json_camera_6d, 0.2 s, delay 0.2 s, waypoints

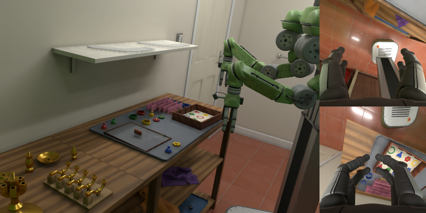R 415 -148 1909, -11 94 32, -17 30 -94, 12, tips 18 -14 147, 18 14 147, -18 14 147, -18 -14 147. L 318 80 1370, -11 94 32, 17 -30 94, 126, tips 18 74 147, 18 -74 147, -18 -74 147, -18 74 147. Base. Camera 657, 11 -94 -33
{"right": {"position": [0.415, -0.148, 1.909], "rotation": [0.979, 0.156, -0.131, -0.174, 0.304, -0.937], "gripper": 0.012, "thumb": [0.018, -0.014, 0.147], "index": [0.018, 0.014, 0.147], "middle": [-0.018, 0.014, 0.147], "ring": [-0.018, -0.014, 0.147]}, "left": {"position": [0.318, 0.080, 1.370], "rotation": [-0.979, -0.157, 0.131, 0.174, -0.304, 0.937], "gripper": 0.126, "thumb": [0.018, 0.074, 0.147], "index": [0.018, -0.074, 0.147], "middle": [-0.018, -0.074, 0.147], "ring": [-0.018, 0.074, 0.147]}, "base": [0.000, 0.000, 0.000]}

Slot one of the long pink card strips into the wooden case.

{"right": {"position": [0.415, -0.148, 1.908], "rotation": [0.979, 0.157, -0.131, -0.174, 0.305, -0.936], "gripper": 0.013, "thumb": [0.018, -0.014, 0.147], "index": [0.018, 0.014, 0.147], "middle": [-0.018, 0.014, 0.147], "ring": [-0.018, -0.014, 0.147]}, "left": {"position": [0.318, 0.080, 1.370], "rotation": [-0.979, -0.157, 0.131, 0.174, -0.305, 0.936], "gripper": 0.126, "thumb": [0.018, 0.074, 0.147], "index": [0.018, -0.074, 0.147], "middle": [-0.018, -0.074, 0.147], "ring": [-0.018, 0.074, 0.147]}, "base": [0.017, -0.087, 0.072]}
